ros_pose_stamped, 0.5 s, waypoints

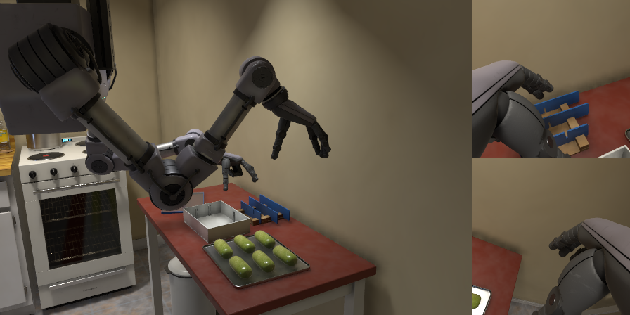R 549 -84 337, 0 -1 -100, 100 1 0, 96, tips 15 -12 123, 26 105 124, 5 106 125, -16 106 122, -40 102 103. L 478 323 145, 24 -40 -88, -95 -28 -13, 96, tips 15 12 123, 26 -105 124, 5 -106 125, -11 -40 66, -27 -38 60. Base. Camera 238 -982 553, 17 96 -23, 98 -18 -2
right_pose: {position: {x: 0.5492, y: -0.0836, z: 0.3373}, orientation: {x: 0.704, y: 0.710, z: -0.004, w: 0.006}}
right_gripper: {position: 0.0960}
right_thumb: {thumb_x: 0.0150, thumb_y: -0.0120, thumb_z: 0.1231}
right_index: {index_x: 0.0259, index_y: 0.1054, index_z: 0.1244}
right_middle: {middle_x: 0.0050, middle_y: 0.1063, middle_z: 0.1253}
right_ring: {ring_x: -0.0161, ring_y: 0.1062, ring_z: 0.1217}
right_little: {little_x: -0.0397, little_y: 0.1020, little_z: 0.1032}
left_pose: {position: {x: 0.4784, y: 0.3228, z: 0.1449}, orientation: {x: 0.768, y: -0.593, z: 0.226, w: 0.088}}
left_gripper: {position: 0.0960}
left_thumb: {thumb_x: 0.0150, thumb_y: 0.0123, thumb_z: 0.1230}
left_index: {index_x: 0.0259, index_y: -0.1055, index_z: 0.1244}
left_middle: {middle_x: 0.0050, middle_y: -0.1062, middle_z: 0.1253}
left_ring: {ring_x: -0.0113, ring_y: -0.0399, ring_z: 0.0663}
left_little: {little_x: -0.0270, little_y: -0.0377, little_z: 0.0598}
base: {forward: 0.0000, left: 0.0000, turn_left: 0.000}

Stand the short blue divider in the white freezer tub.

left_pose: {position: {x: 0.4839, y: 0.3250, z: 0.1378}, orientation: {x: 0.767, y: -0.594, z: 0.226, w: 0.086}}
left_gripper: {position: 0.0823}
left_thumb: {thumb_x: 0.0152, thumb_y: 0.0002, thumb_z: 0.1246}
left_index: {index_x: 0.0247, index_y: -0.0931, index_z: 0.1252}
left_middle: {middle_x: 0.0050, middle_y: -0.0941, middle_z: 0.1253}
left_ring: {ring_x: -0.0112, ring_y: -0.0399, ring_z: 0.0662}
left_little: {little_x: -0.0270, little_y: -0.0377, little_z: 0.0597}
